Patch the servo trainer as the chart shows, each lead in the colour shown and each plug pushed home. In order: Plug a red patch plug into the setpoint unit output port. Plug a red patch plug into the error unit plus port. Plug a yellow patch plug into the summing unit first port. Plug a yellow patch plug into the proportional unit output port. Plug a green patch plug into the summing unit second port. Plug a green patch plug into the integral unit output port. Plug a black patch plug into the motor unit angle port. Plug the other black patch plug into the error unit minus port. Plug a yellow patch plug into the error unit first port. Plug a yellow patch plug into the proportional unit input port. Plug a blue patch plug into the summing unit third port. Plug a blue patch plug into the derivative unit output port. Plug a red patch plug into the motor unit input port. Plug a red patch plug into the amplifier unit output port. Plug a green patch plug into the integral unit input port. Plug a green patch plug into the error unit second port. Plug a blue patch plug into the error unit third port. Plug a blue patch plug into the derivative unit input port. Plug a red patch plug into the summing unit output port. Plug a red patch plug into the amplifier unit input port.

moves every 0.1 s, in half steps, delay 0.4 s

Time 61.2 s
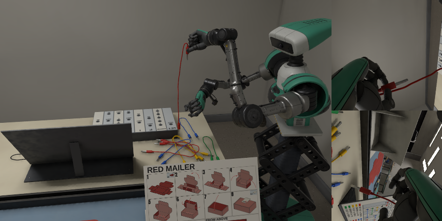C529 R526681568412545483518498402027t516518606i516576607m506543575r490540566l478539560e611682662 L523597563411544512486500401002t518466606i518443608m506455562r490456555l478458550e582644498

hold
hold
hold
R497506497503500500500t501502500i500498500
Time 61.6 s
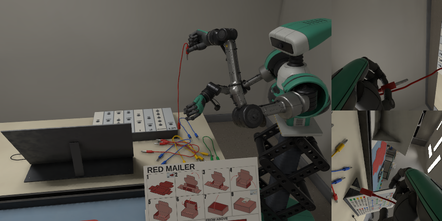C529 R523683565411546495504497400027t516518606i516576607m506543575r490540566l478539560e612686653 L523597563411544512486500401002t518466606i518443608m506455562r490456555l478458550e582644498

R493516496m500500499r500500499l500500499
R489526495503500500500t501507499i501493499m500500497r500500498l500500498
R484534493504500498500t500502500i500499500m499500500r499500500l501500500
R483538492504500498500t500505499i501494499m500500499r500500499l501500499
R484536491506500500500t500498501i500501501m500500501r500500501l500500501
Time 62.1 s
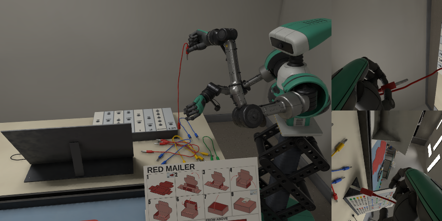C529 R523684565411545496503498400026t516518606i516576607m506543575r490540566l478539560e612686653 L523597563411544512486500401002t518466606i518443608m506455562r490456555l478458550e582644498

R487530493t500499500i500497500
R490520496503500500500i499502501m500500501
hold
R501502499
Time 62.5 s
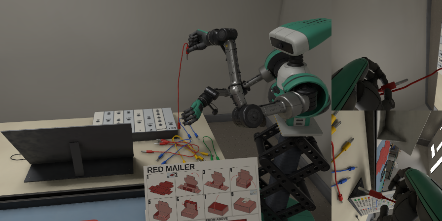C529 R520690563411546497503500400019t517523606i517571607m506543573r490540566l479539559e611686651 L523597563411544512486500401002t518466606i518443608m506455562r490456555l478458550e582644498

Ri500501500
hold
R497498500t500502500i500497500
R490498499t501504500i501495500 Lt500493497i502508495
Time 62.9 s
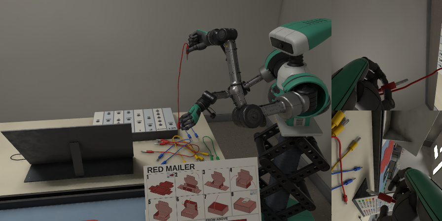C529 R517695562411546498503503400020t516522606i517571608m506543574r490540566l478539560e611686649 L523597563411544512486500401002t518466606i518443608m506455562r490456555l478458550e582644498

R483498498i501495500
R483500498t501503500i501495500 Lt500494497
R490498499t500502500i500495500 Li501507496
Rt500502500i500495500
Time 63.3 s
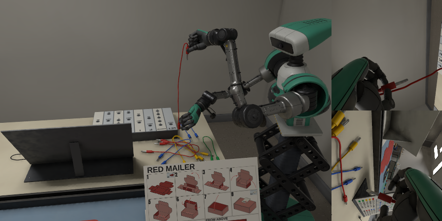C529 R517695562411546498503503400019t517523606i517570608m506543574r490540566l478539560e611686649 L523597563411544512486500401002t518466606i518443608m506455562r490456555l478458550e582644498

R500498500t500503500i500495500
R500500500t500503500i500495500
Rt500504500i501495500
Rt500504500i501495500
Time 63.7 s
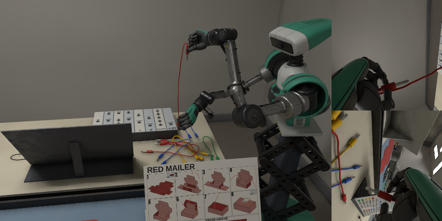C529 R514695562411546498504503400011t517527606i518563608m506543574r490540566l478539560e609685648 L523597563411544512486500401002t517466607i519444608m506455562r490456555l478458550e582644498

Rt500504500i501495500
Rt500501499i500497498
Rt501505497i501494496m500500498r500500498l501500498
Rt502510495i502490493m500500497r500500497
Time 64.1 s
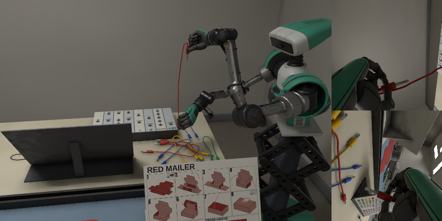C529 R514695562411546498504503400005t517531606i518558608m506543574r490540566l478539560e609685648 L523597563411544512486500401002t517466607i519443608m506455562r490456555l478458550e582644498

Rt501512495i502488494m500500497r500500497l501500497 L500502500
Rt501511495m500500497r500500497 L496518504500502500500
R502498504m500500497r500500497l501500498 L489540509
R506498520m500500497r500500497l500500498 L482566513500504500500
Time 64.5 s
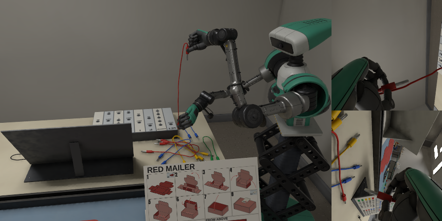C529 R514695562411546498504503400002t518533606i519557608m506543573r490540565l479539559e609685648 L523597563411544512486500401002t517466607i519443608m506455562r490456555l478458550e582644498

R511496541500502500500m500500497r500500497l500500498 L479584516500504500500
R519492567 L482594516500504500500
R525488587m500500497r500501497l500501498 L486594517500504500500
R523484596499502501500 L489594517500504500500
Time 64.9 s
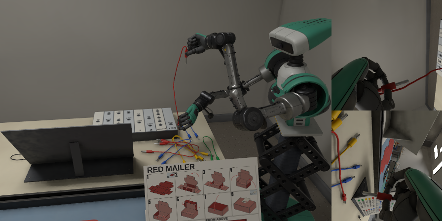C529 R515695563411546498503503400001t517534606i522556609m506544568r490540561l479539555e610685649 L521605565411544514485500401002t517466607i519443608m506455562r490456555l478458550e583650497

R517482599 L492596517500504500500
R513482597500502500500m500501498r499501499l500501498 L493598516e532560495
R510480597500502500500 L495598514500502500500
R510476597499504501500 L496596516500504500500
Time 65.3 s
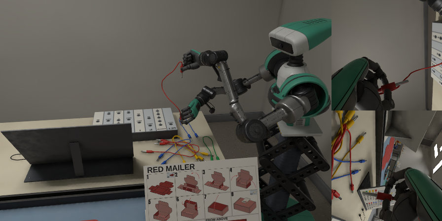C529 R519693577411546499502503400001t517534606i522556609m506544565r490540558l479540553e614685660 L518623568412544516482500402002t517466607i519443608m506455562r490456555l478458550e587660495

R508472599i499488492r500501499 L496596516
R510466595500504500500 L499596516500502500500
R508458590499504501500 L500594514500502500500
R506446578499504501500e529468542 L502578510
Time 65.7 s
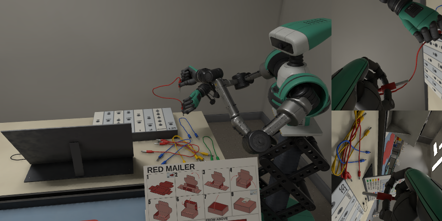C529 R521688601411545501500502400001t517534606i522556609m506545563r490541557l478541551e623680680 L516646572412544519480500402002t517466607i519443608m506455562r490456555l478458550e595675493

R503436564499506501500 L502556507500502500500
R502438535 L502528504
R500448514499504501500
R500472503
